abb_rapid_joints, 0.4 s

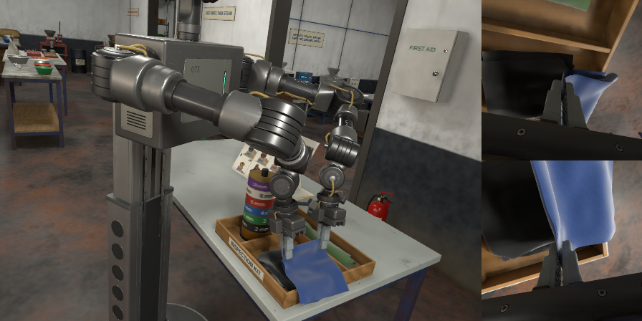R joints 85 -7 -119 96 -64 -20 130, 447 9 104, 21 0 -98, 87 -45 18, 5. L joints 83 23 -115 98 -52 -14 44, 509 128 103, 12 -18 -98, 87 -45 19, 4. Torso joints 859. Base. Camera 705 -784 654, -46 82 -34, 85 52 12
T_ROB_R: MoveAbsJ [85.1,-6.6,-119.4,96.2,-64.2,-19.7,129.6], vmax, fine, tool0;
T_ROB_R: g_MoveTo 4.9;
T_ROB_L: MoveAbsJ [82.9,23.0,-114.5,98.3,-51.6,-13.8,43.8], vmax, fine, tool0;
T_ROB_L: g_MoveTo 4.3;
Set_torso [858.6];
Set_base [0.0,0.0,0.0];

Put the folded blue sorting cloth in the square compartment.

T_ROB_R: MoveAbsJ [80.1,-9.1,-119.8,95.8,-63.5,-22.3,131.8], vmax, fine, tool0;
T_ROB_R: g_MoveTo 2.7;
T_ROB_L: MoveAbsJ [79.5,25.6,-116.0,102.0,-51.3,-16.7,44.1], vmax, fine, tool0;
T_ROB_L: g_MoveTo 1.6;
Set_base [0.1,0.0,0.0];
